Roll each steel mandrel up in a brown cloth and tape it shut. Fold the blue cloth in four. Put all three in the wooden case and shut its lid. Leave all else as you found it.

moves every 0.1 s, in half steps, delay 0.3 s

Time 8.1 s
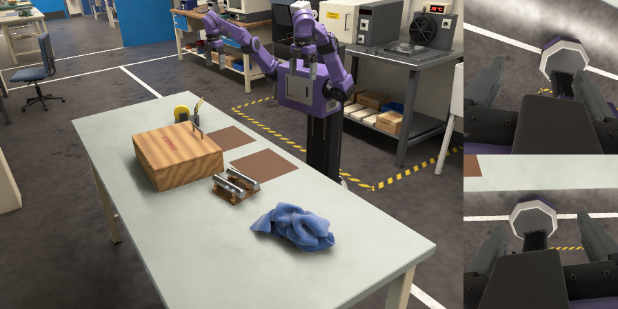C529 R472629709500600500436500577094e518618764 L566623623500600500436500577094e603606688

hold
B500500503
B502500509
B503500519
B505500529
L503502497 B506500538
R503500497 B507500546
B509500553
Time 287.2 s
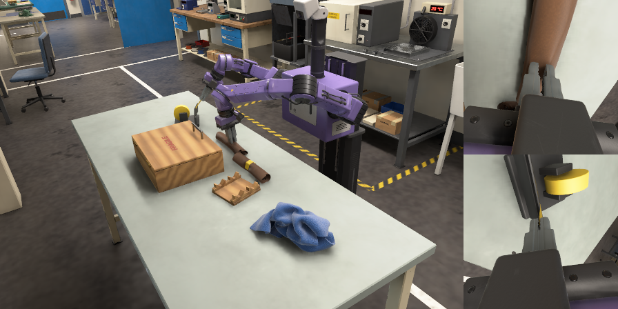C529 R451665692440579494421439492002e514651768 L488684608512599507585486550008e557616569

L491514490504502493500
L491514492504502493500
L491514492502500493500
L491514492502500493500
L494514493503500495500
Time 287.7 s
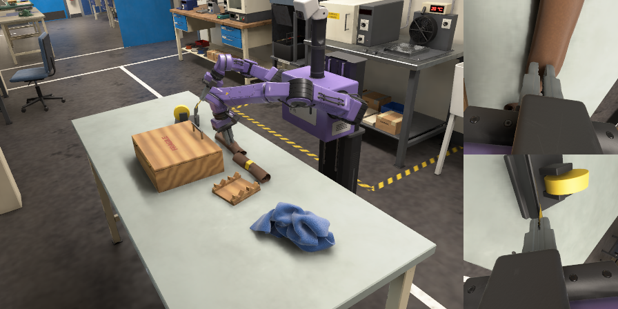C529 R451665692439579494421439492002e514651768 L486685607518598511585479549009e554620571

L495514495503500495500
L496514495
L496514495501500496500
L497514497
L497514497501500498500
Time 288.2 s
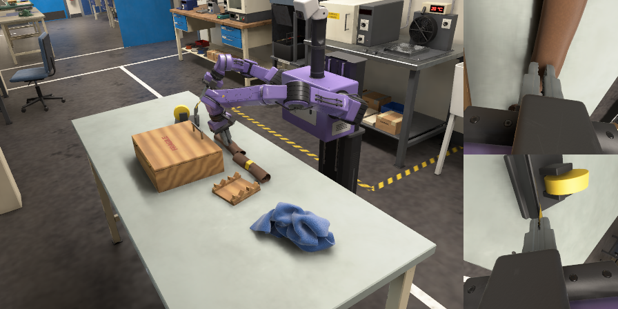C529 R451665692439579494421439492002e514651768 L484685605522597513584475549009e552623573

L497514497501500498500
L497514497
L499514496
hold
hold
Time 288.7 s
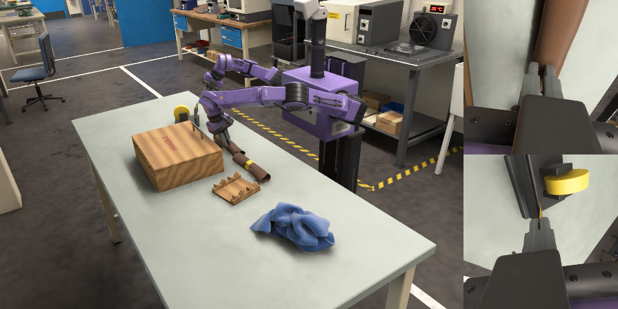C529 R451665692439579494421439492002e514651768 L483685605524596514583472549009e550624574

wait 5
L501514498
L499514496
hold
L499514496498502499500
L499512496
L497512497
L495510497
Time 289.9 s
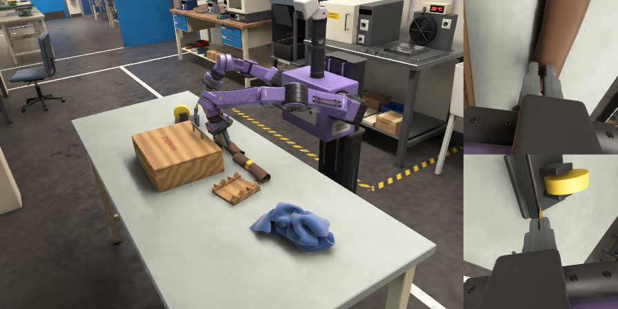C529 R451665693440579494421439492002e514651768 L483685604524596514583472549009e550625574

L495510495
L495510495
L495510495499500502500
L493508496498500507500
L492508494495500510500
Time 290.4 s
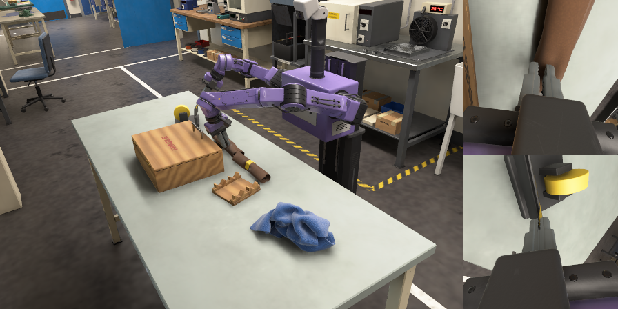C529 R451665692440579494421439492002e514651768 L482685604525596513583472548009e549626576

L494508493493500512500
L495506495493500512500
L495506495493500512500
L495506495493500512500
L495502497495500510500e507496488
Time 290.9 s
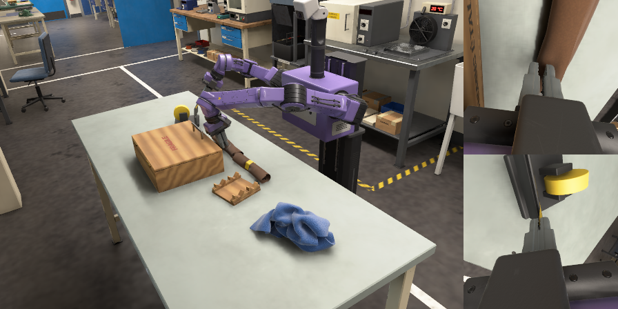C529 R451665692440579494421439492002e514651768 L480686603520597511584477549009e550624575

R502498499 L497498497496500507500
L498500499498500507500
L498500499497500505500
hold
L502500499499500502500
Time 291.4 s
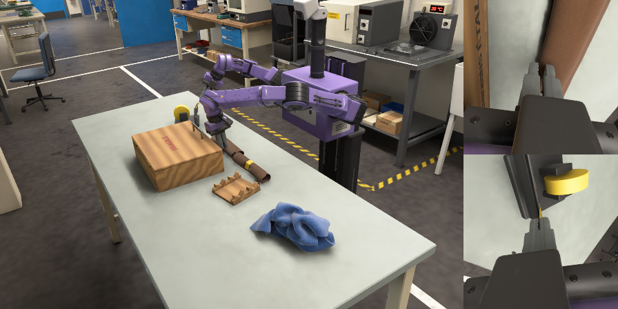C529 R450665692440579494421439492002e514651768 L479686602513599507586485550009e551623573

L502500499
hold
hold
hold
R499496498499500498500
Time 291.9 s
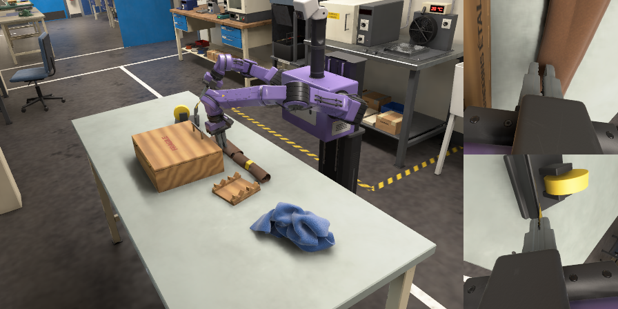C529 R450665692440579495421439492002e514651768 L479687602511599506586488550009e552622572

R498494499500500494500
R493494498499500490500
R493492498501500487500
R491494498501500487500
R491494498502500487500
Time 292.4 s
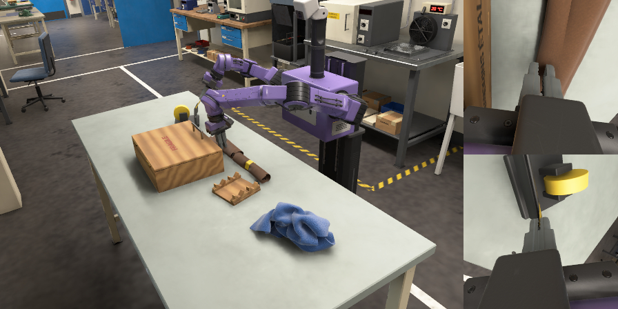C529 R450664692441581495420441492002e513649767 L478686602511599506586488550009e552622572

R491494498502500487500
R493494498501500487500
R491494498501500487500
R491494498500500485500
R491494498502500485500
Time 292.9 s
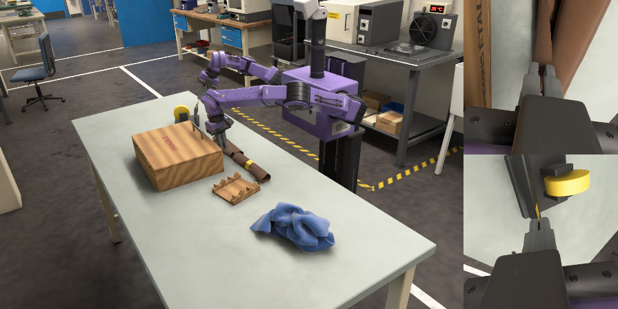C529 R448663692449586496414449492002e510645765 L479686602511599506586488550009e552622572

R491494498502500487500
R491494498501500487500
R491494498501500487500
R491496498501500487500
R491494498501500487500
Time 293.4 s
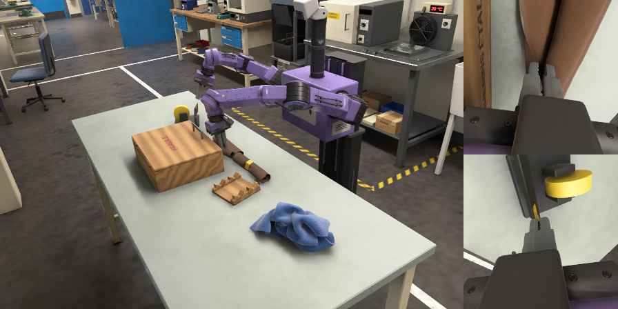C529 R446662692459591497409458491002e507641762 L478687602511599506586488550009e552622572

R491494498501500489500
R489494499501500489500
R491494498502500491500
R489492499500500492500
R489494499500500494500
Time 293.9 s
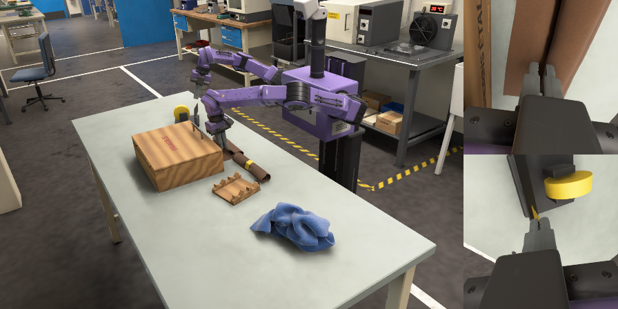C529 R443662692467594497406467491002e505637759 L478687602511599506586488550009e552622572

R489494499
R489492499
R491490498
R491488498
R491486498501500502500
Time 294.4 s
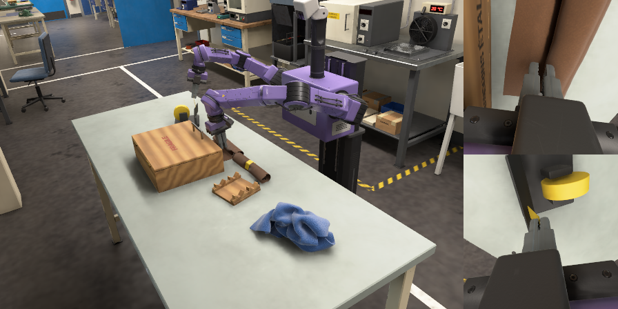C529 R441661691472596497404472491002e504635757 L478687602511599506586488550009e552622572

R494484500499500504500
R496484499500500506500
R498486501498500509500
R500486500499500511500
R500490500
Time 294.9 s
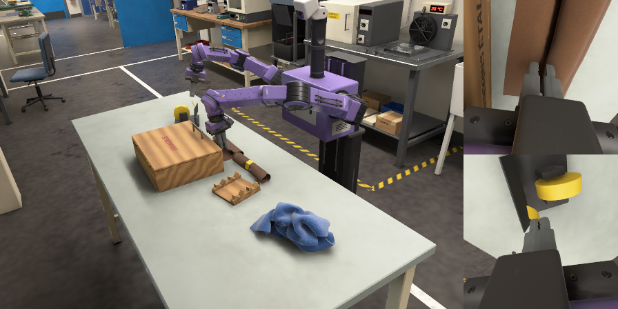C529 R439658691471596497405471491002e503633756 L479687602511599506586488550009e552622572

hold
hold
hold
hold
L497484503497500505503
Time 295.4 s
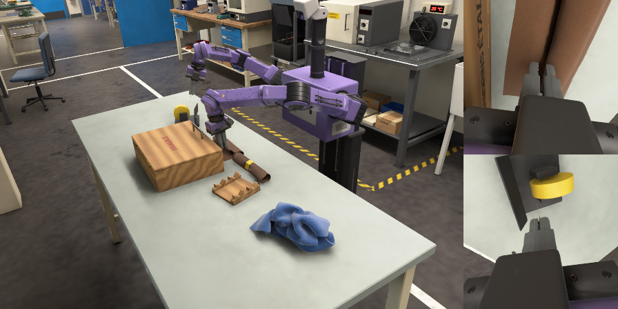C529 R439656691466594497406466491002e504634757 L479686602511599506586488550009e552623572

L494470508495500510516
L496468516492500515500
L502476520490500517515
L507484525490500517500
L512490528490500517508
L515496529488500518500
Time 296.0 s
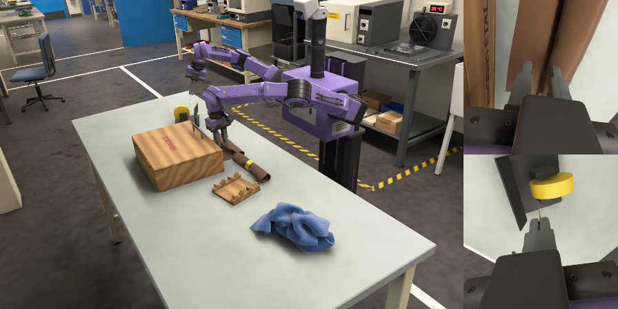C529 R439656691466594497406466491002e504634757 L478683604505600502586495550038e554618573

L516502529489500520504
L516506527489500520500
L514512521492500515500
L508524514495500510500
L504536505
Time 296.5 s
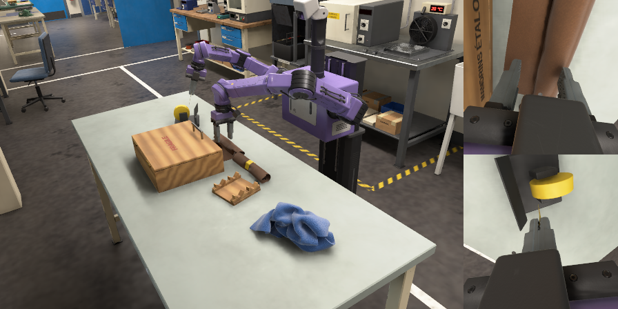C529 R439656691466594497406466491002e504634757 L480681610491599494586511550052e559611574

L500538500
L498532499
L498522499
L498516499
hold
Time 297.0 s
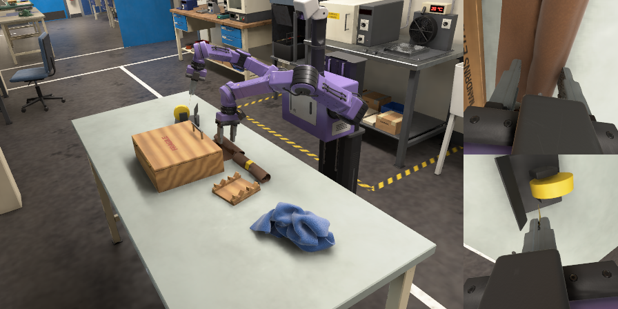C529 R439656691466594497406466491002e504634757 L482687612485598491585517550052e559610574

hold
hold
L502500499500500500490
hold
hold
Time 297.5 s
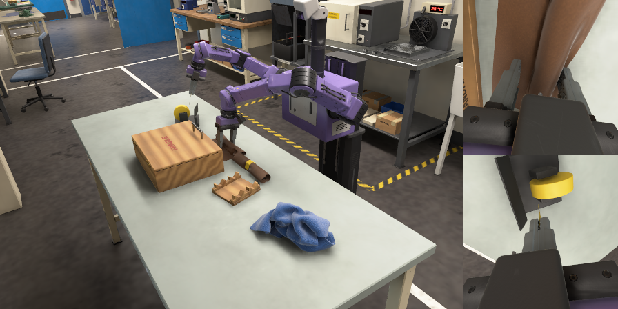C529 R439656691466594497406466491002e504634757 L481690611485598491585517550052e558611574

hold
L500500500500500500490
L500500500500500500460
L500500500500500500490
L500500500500500500490
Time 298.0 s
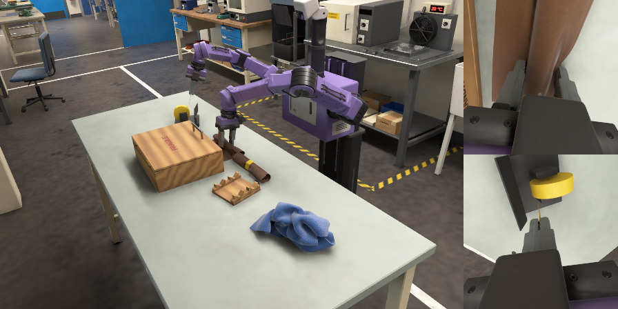C529 R439656691466594497406466491002e504634757 L481690611485598491585517550034e558611574

L500500500500500500490
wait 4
L501496502
L503494503
L507490504e504498493
L513488509
L520488513
L528490517502500501500
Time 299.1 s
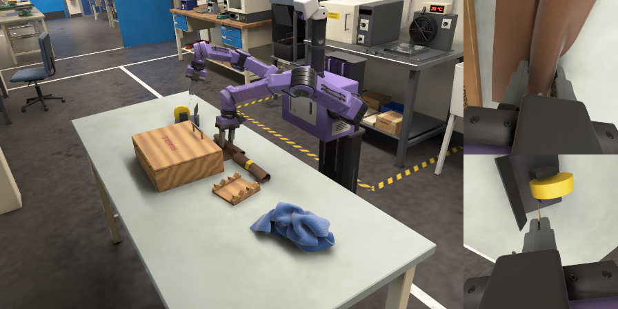C529 R439656691466594497406466491002e504634757 L482690612486599491585517550033e558611574

L537490521503500497500
L542492523505500495500
L547488526507500488500
L550488529510498485500
L550490529512498482500
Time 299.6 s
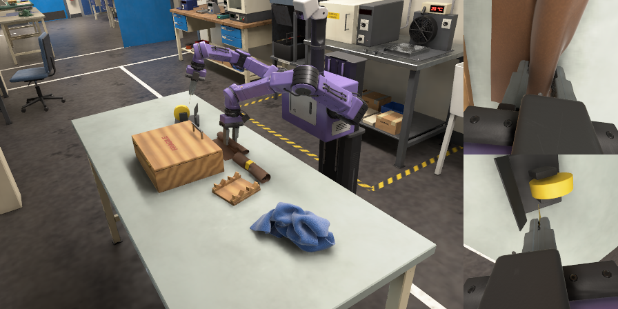C529 R439656691466594497406466491002e504634757 L487689615487599493585515550033e560609573

L550492529511500480500
L549494527510500478500e497510490
L547494526512500478500e495514489
L542494523514500477500e493516490
L538496523514500477500
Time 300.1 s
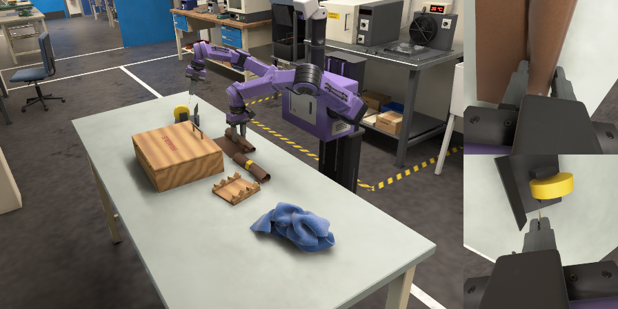C529 R439656691466594497406466491002e504634757 L498688621501600500586499551033e561609572

L532496518512500478500
L525498516512500482500
L518498512508500485500
L512500507507500490500
L507500504504500493500
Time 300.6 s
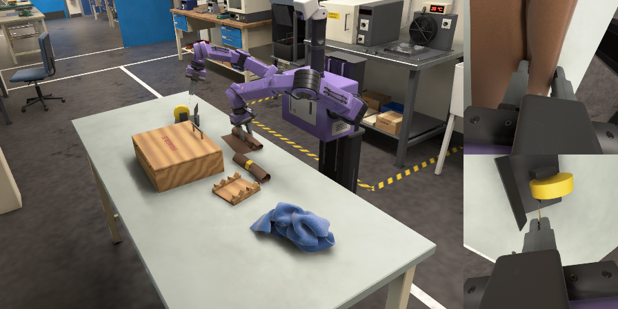C529 R439656691466594497406466491002e504634757 L505689625517598510584480550033e560612570

L505500503
hold
hold
hold
hold
hold
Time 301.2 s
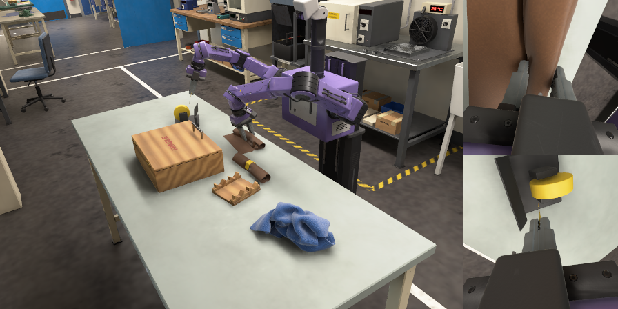C529 R439656691466594497406466491002e504634757 L507689627522597513583474549033e559613570

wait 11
L502502499
L502510501500500500511
hold
hold
hold
L499500498500500500506
hold
L499498498
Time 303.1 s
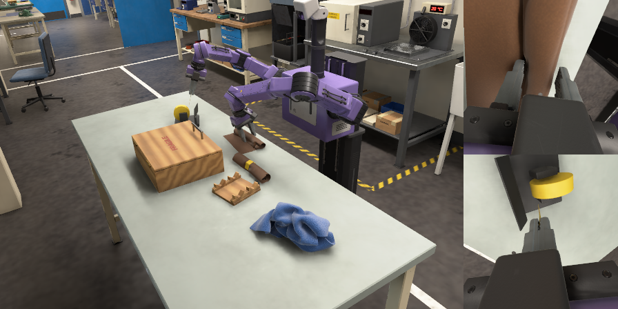C529 R439656691466594497406466491002e504634757 L507690627522597513583474549044e558614570

L497488497498500507500
L495476495493500512500
L495464497489500520500
L500460500488500522480
L510466507486500523500
L522476512488500522460
